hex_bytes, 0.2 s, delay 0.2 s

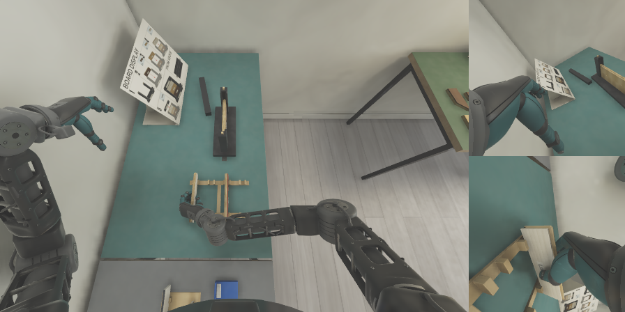R -171 746 106, -7 70 71, -100 -1 -9, 9, tips 16 34 124, 20 59 125, 4 57 125, -13 55 121. L -359 420 253, 5 100 6, 10 5 -99, 96, tips 15 12 123, 21 -106 124, 4 -106 125, -13 -107 122. Base. Camera 789, 0 93 37, 100 0 0

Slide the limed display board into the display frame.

5D0797713800800800FFF800800800800800800800800800800800800800800800800800800000800800800800800800800800800800800800800800800
